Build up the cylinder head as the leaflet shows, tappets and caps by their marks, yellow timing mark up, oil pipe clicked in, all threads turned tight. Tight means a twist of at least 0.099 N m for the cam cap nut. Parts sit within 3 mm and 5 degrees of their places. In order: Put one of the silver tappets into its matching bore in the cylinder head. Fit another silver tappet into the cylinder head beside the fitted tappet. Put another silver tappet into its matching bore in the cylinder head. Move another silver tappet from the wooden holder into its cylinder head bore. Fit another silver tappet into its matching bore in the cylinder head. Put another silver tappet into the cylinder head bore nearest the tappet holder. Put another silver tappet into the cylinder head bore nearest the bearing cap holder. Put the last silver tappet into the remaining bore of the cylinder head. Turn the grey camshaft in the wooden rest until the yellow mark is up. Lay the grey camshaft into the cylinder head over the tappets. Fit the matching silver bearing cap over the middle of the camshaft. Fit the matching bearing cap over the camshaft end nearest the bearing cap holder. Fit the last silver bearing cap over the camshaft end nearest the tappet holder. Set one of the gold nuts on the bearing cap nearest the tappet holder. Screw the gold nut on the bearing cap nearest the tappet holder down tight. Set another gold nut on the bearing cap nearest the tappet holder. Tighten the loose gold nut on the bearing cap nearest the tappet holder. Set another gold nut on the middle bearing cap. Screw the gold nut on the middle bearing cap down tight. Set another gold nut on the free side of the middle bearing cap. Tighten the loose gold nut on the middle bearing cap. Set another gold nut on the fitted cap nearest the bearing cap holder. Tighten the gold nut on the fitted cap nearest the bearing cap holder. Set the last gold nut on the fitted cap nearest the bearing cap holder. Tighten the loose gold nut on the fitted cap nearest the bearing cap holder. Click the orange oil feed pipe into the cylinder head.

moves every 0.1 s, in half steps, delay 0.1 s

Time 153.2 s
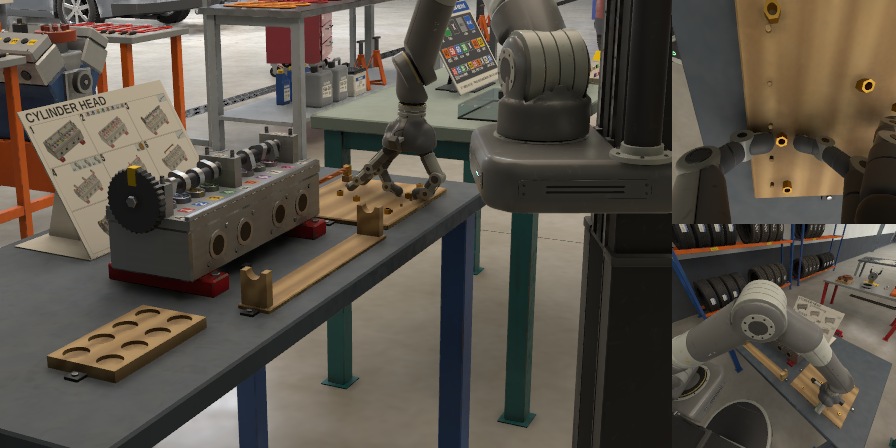C517 R536653799496600502413495549021t500477658i530622659m500521660r470623659e560509736

Rt500504500i500503497m500495500
Rm500495500
Rt500503500m500495500
Rt500499500m500499500
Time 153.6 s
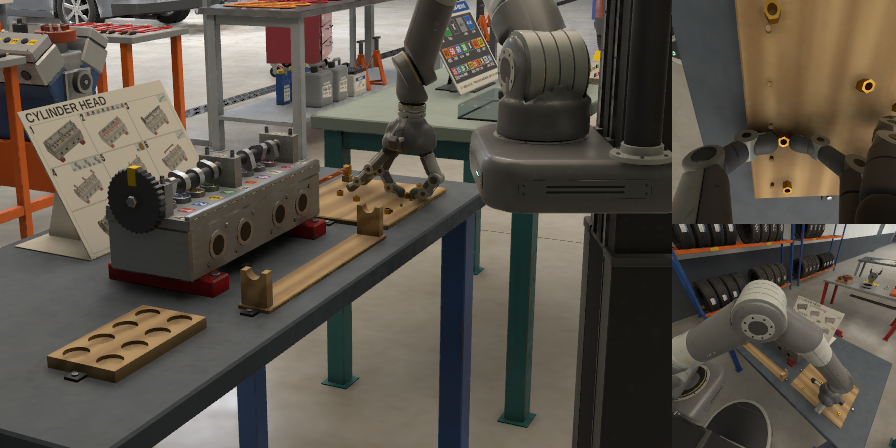C517 R536653799496600502413495549011t500481658i530621660m500515660r470622659e560509736

Rt500501499i500502498m500497498r500501499
Rt500502498i500498502m500494496r500496503
Rt500503498i500494505r500492506
R500498500t500505498i500492506m500493497r500492507
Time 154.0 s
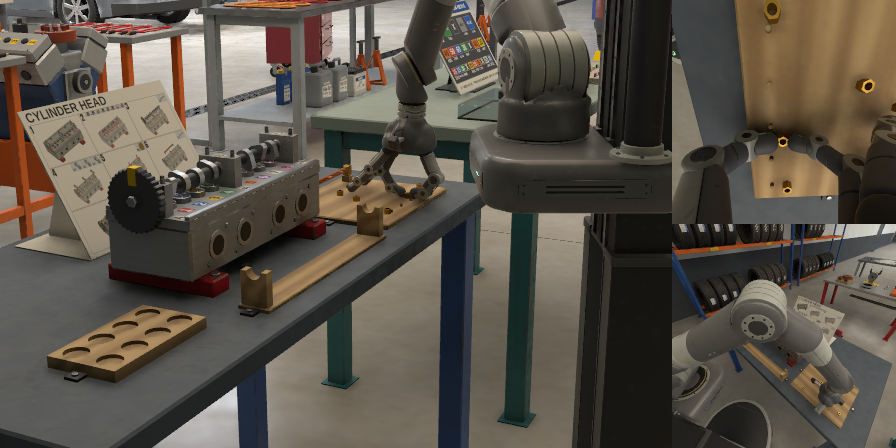C517 R536653799496600502413495549009t500481657i530620661m500514660r470620661e560509736

R500492500i500492506r500495504
R500480500i500493505r500497502
R498464498i500494504r500497502
R493450491m500493497
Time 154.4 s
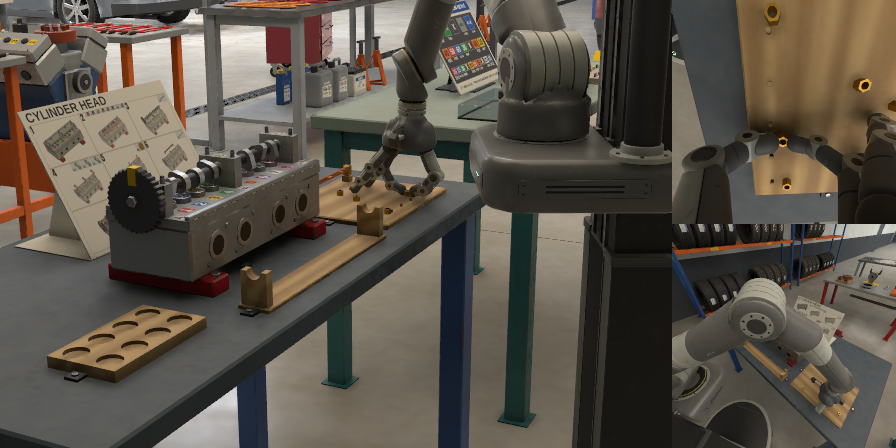C517 R536650800495600502413495549008t500482657i530611668m500513659r470611668e560508735

R474434467500502500500i500496502r500497502
R454424441500504500500i500497502
R440420427500506500500i500496502
R436422420500506500500i500496502
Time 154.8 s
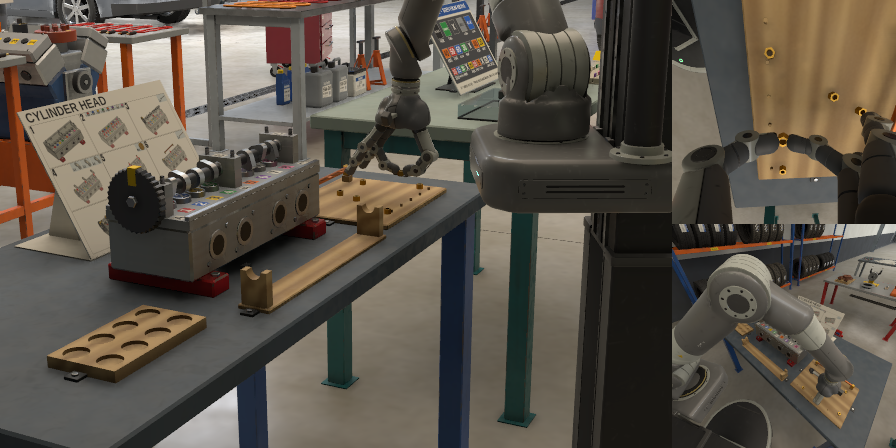C517 R529634790495600503414494551008t500482657i530606671m500513659r470607671e557493722

R434424420498506500500
R435424418498506500500i500497502
R435424418498504500500i500496502
R435424418498504498500
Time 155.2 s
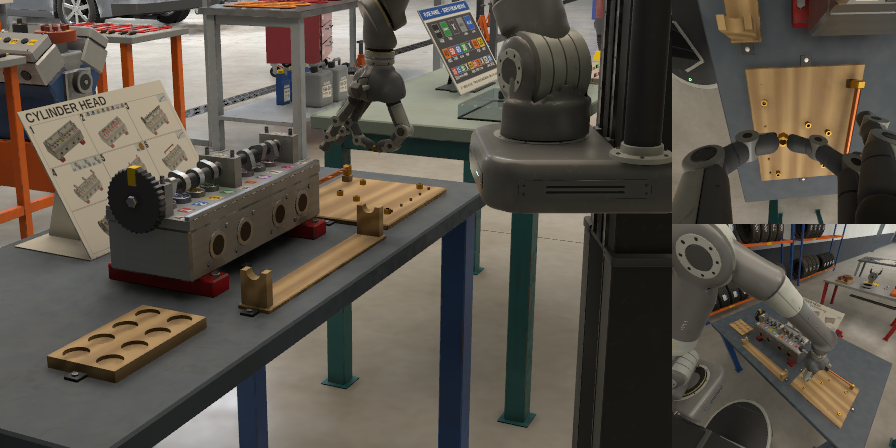C517 R516619775495600504416494554008t500482657i530602673m500513659r470607671e555484708

R433426418498506498500i500499500
R431430418498506500500i500499500
R429450412498506500500
R424470405498506500500i500497501e496488463
